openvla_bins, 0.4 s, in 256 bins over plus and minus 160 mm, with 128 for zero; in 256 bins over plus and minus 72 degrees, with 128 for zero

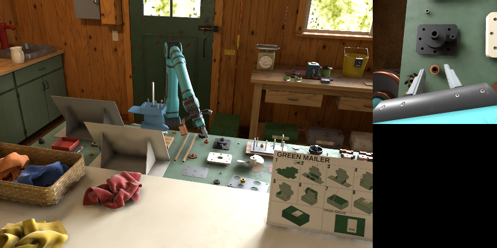R 122 63 2052, 42 82 39, 4 41 -91, 46. Base. Camera 967, 2 -91 -41

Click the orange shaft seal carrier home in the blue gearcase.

129 129 129 128 129 127 107 128 128 128
